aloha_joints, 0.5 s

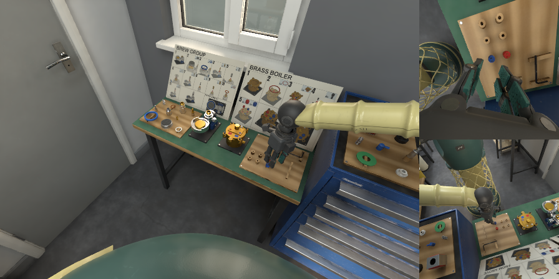R joints 102 23 63 108 94 66 26, 661 30 833, 0 0 -100, 82 -57 0, 36. Torso joints 624. Camera 120 36 1472, 60 31 -74, 46 -89 0
[1.782, 0.405, 1.100, 1.877, 1.648, 1.149, 0.446, 0.32, 0.624]

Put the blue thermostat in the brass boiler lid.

[1.759, 0.397, 1.083, 1.864, 1.629, 1.132, 0.446, 0.32, 0.625]
